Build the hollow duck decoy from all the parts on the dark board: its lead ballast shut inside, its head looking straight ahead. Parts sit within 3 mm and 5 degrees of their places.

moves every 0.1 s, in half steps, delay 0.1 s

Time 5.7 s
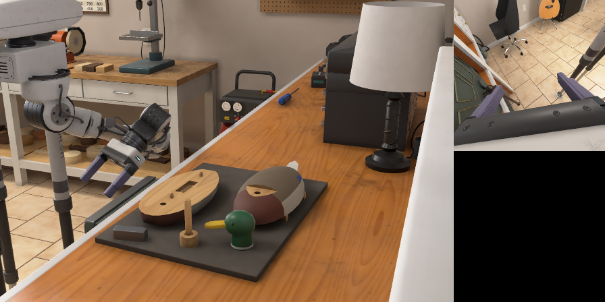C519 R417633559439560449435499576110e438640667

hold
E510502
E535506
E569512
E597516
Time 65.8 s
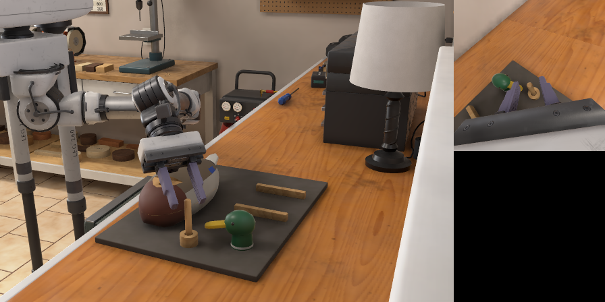C519 R482602464531564430408501461040e472591591

hold
R500500500
hold
hold
R500500500500500500468
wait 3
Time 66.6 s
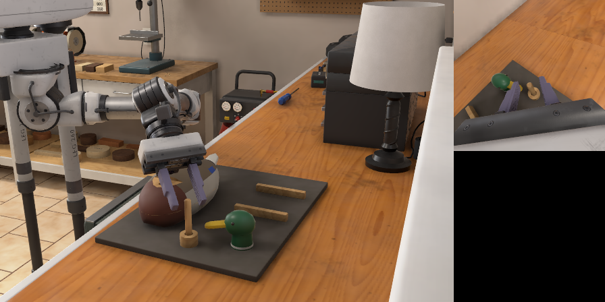C519 R482602464531564430408501461040e472591591

hold
hold
hold
hold
R500490500
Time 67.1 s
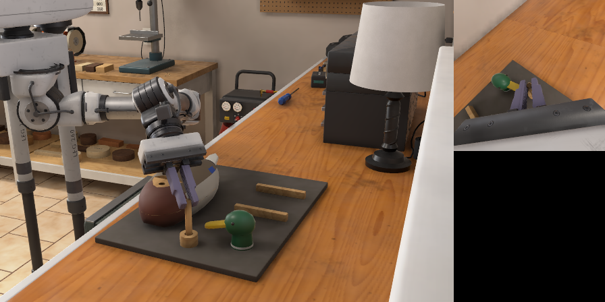C519 R482602464531564430408501461011e472591591

R500470500
R498452501
R497440505
R493428511
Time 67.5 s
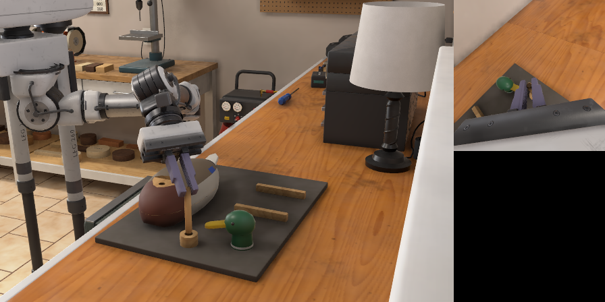C519 R482595464531564430408501461011e472588590

R491410518
R481416536
R465446565500498500500
R456476585500496500500
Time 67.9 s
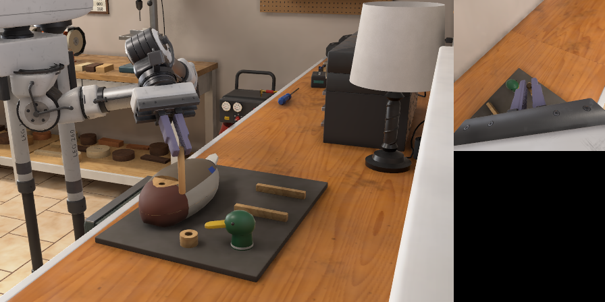C519 R479578470531564430408501460011e471578591

R454494589500496500500
R462508573
R475516549500498500500
R488518526
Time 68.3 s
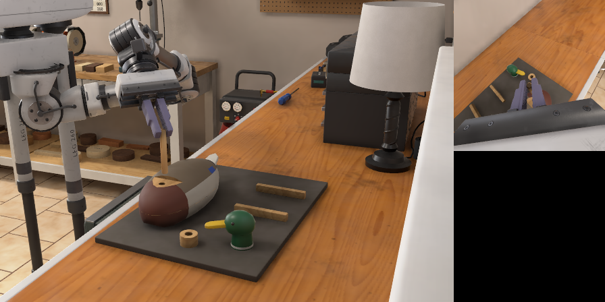C519 R470577487533564430409501458011e470578606

R493512511
R498506504
hold
hold
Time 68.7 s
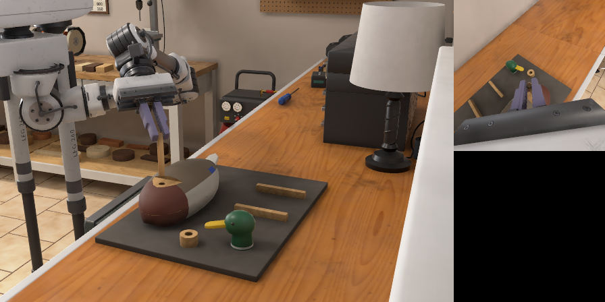C519 R469579489533564431409501458011e470580609

hold
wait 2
R499512498
R499522498
R500522500
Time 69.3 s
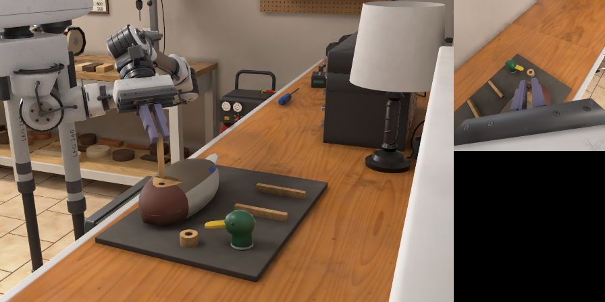C519 R469581489533564431409501458011e470580609

R501518502
R500520500
R500524500
R500532500
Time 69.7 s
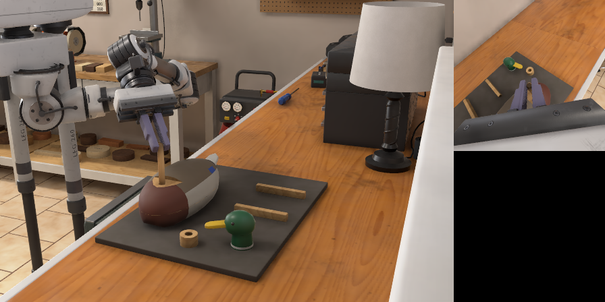C519 R468585489533564431409501458011e470583610

R501536502
R501538502
R500538500
R500534500
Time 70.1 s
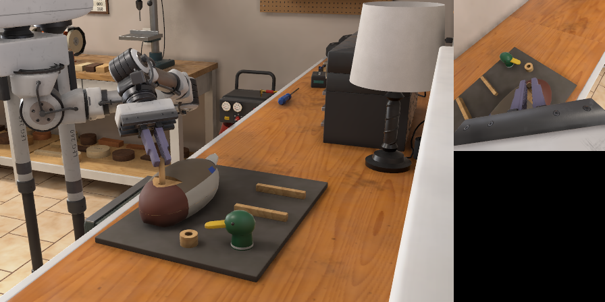C519 R469593489533564430409501458011e470587611

R500530500
R500522500
R500514500
hold
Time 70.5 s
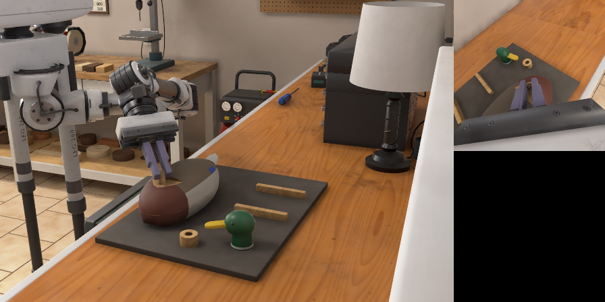C519 R468598489533564430409501458011e470591612

hold
R500502500500498500511
hold
hold
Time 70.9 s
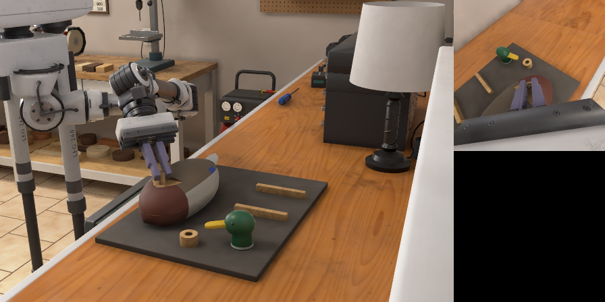C519 R468599489534563430410501457011e470592612

hold
hold
hold
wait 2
R501480504501500502540
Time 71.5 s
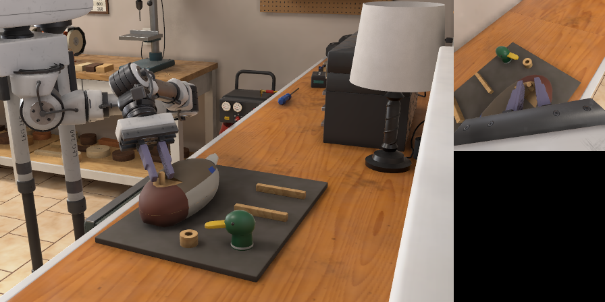C519 R468599489534564431410501457022e470592612

R502464506501496502540
R520470489505486503540
R541488469512476508540
R556498454516472510536
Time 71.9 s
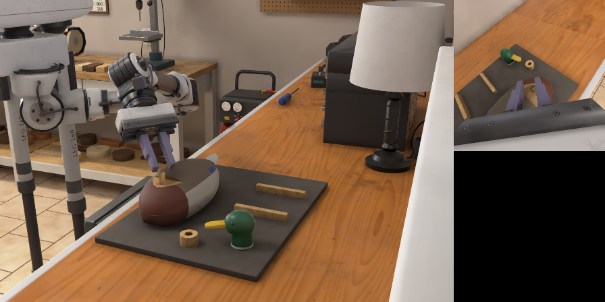C519 R470594489536565433412501453030e470587610

R559502452516470510500
R560504453513470510500
R560504453512470511500
R559504452513468513500
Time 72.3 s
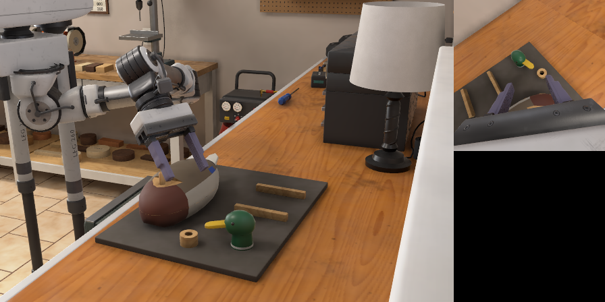C519 R483594479543575450424500435066e471578593

R557504450513468513500
R554508453510472512500
R549512459510474512500
R537514470508480509500
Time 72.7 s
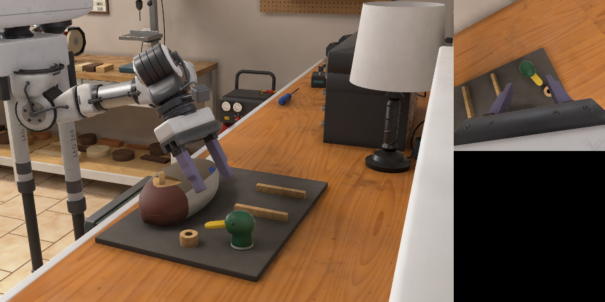C519 R495595469544583467440500420066e469572575

R525514480504486505500
R514510491501492502500
R506504498
R502500499500500500500
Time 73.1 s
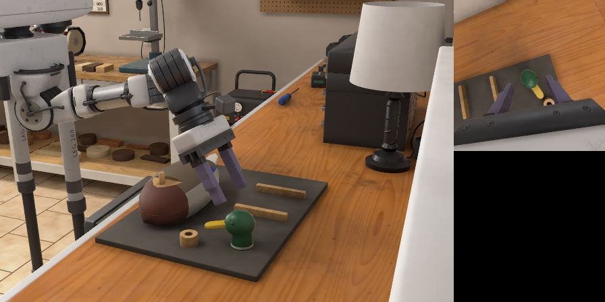C519 R501598464543587475449500414066e466572565

hold
hold
hold
R507518499
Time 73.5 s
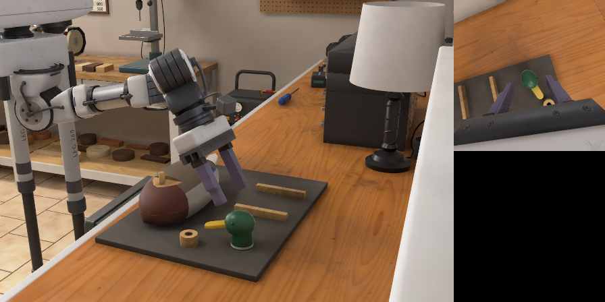C519 R502598464543587475449500414066e466572565

R514536499
R517550496
R513552494
R511546494
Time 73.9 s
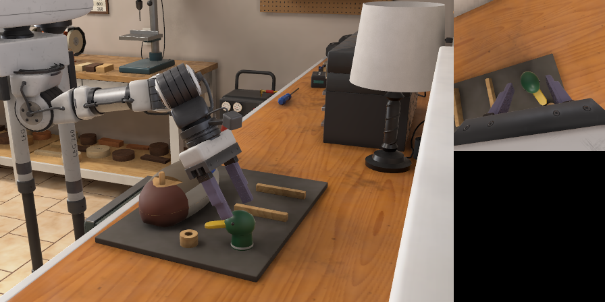C519 R504606464543587475449500414066e467575565

R506532495
R505524496
R503518497
R503510500
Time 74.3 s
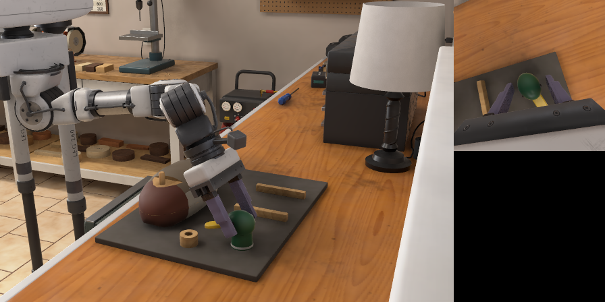C519 R506612463543587475449500414066e467579565

R500504500
hold
R500500500
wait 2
R500500500502500499469
hold
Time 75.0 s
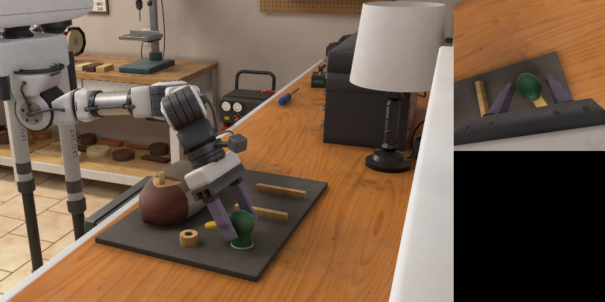C519 R506613463543587475449500414066e468579565

hold
hold
hold
hold
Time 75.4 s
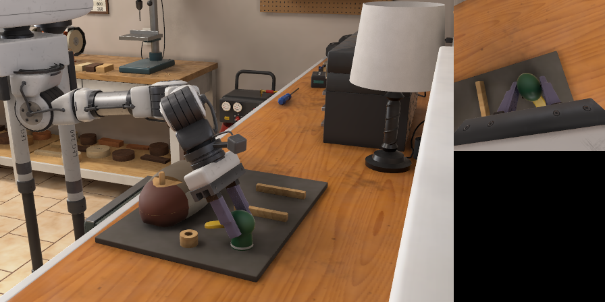C519 R506613463544586476449501414042e467579565

R500490500
R500470500498500501500
R497450503498498501504
R492436506500494500500
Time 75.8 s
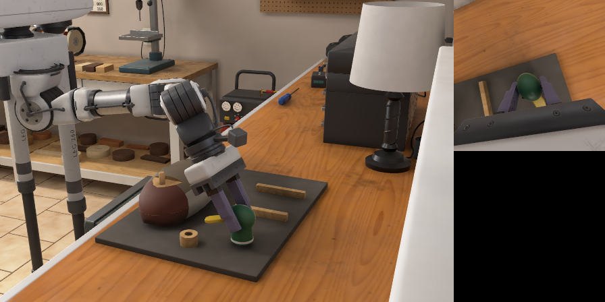C519 R506609463544587475449501414042e467578565

R486420509500488500500e490464488
R483404511500484500500
R478406518500478500500
R471422524500470500500
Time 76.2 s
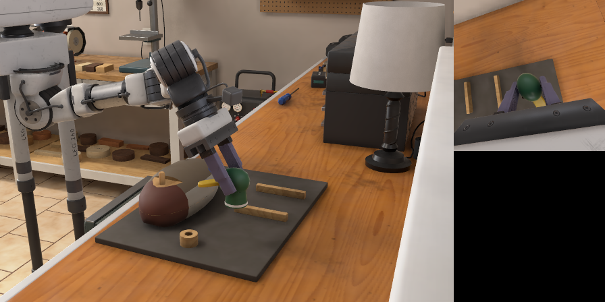C519 R503591465546586479458500409042e465570562

R466448528500466500500
R466476528502464499500
R464494529502462499500
R464500529500462500500
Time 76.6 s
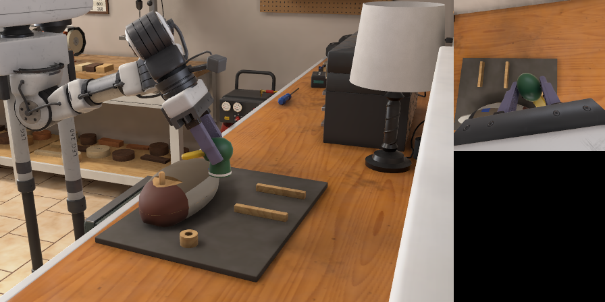C519 R496582471550586491482500402042e462562561

R463500530500462500500
R462500529501462502500e489478496
R462500529501464502500e487472497
R463498530500464500500e489474499
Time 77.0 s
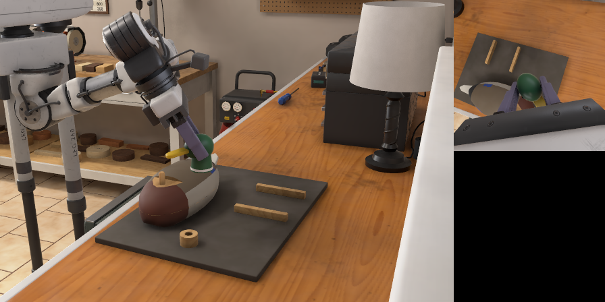C519 R489582476551586503507500400042e461559560

R463500530500462500500e489480496
R462500529500462500500e486474496
R460500527501462502500e482462500
R459498529500464500500e478454502
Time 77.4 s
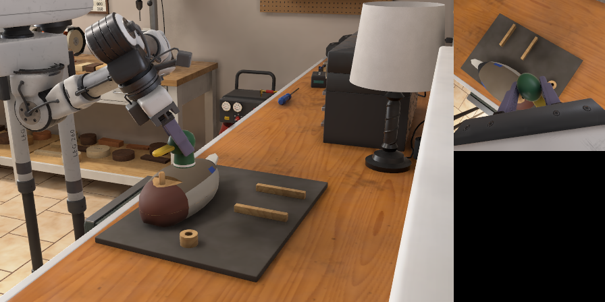C519 R480582483547586519537500407042e458554560

R460502527500464500500e477458503
R463510528500466500500e481466502
R470512520500472500500e486476501
R480510514500480500500e493486501
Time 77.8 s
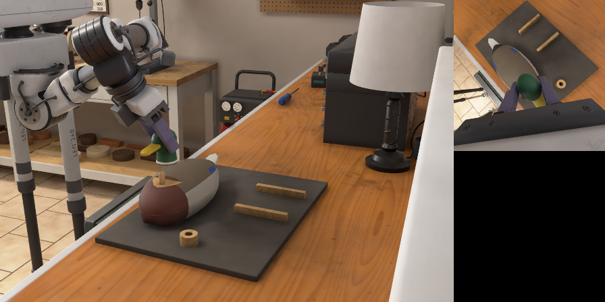C519 R473583489542586529558499418042e454545561

R488506507501488502500e496494498
R494502505
R497502503500498500500
R498500501
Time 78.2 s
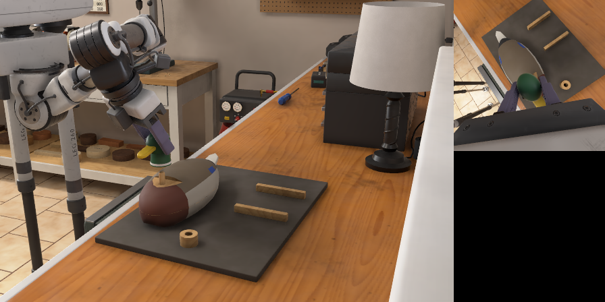C519 R469585491538586534566500425042e453543561

hold
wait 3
R502508499498496501500
R503518500498494501500
R503520500
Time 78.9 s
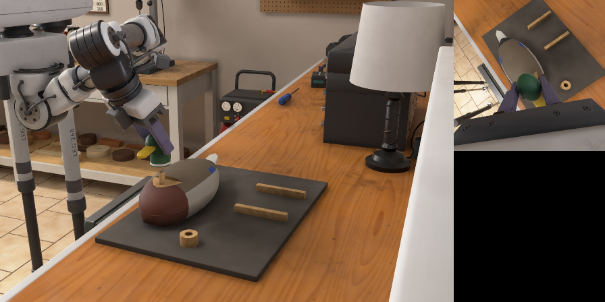C519 R469585491538586534567500426042e453543561

R500518500
R500516500
R500514500
R500516500
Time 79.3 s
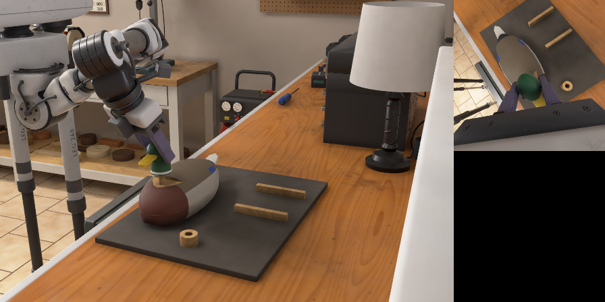C519 R470589491537586534568499427042e454545561

R500518500
R500518500
R500516500
R500512500
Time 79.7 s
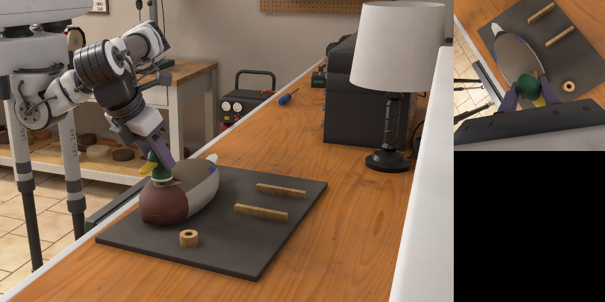C519 R470593491537586534568500427042e455546561

R500510500
hold
hold
R500500500
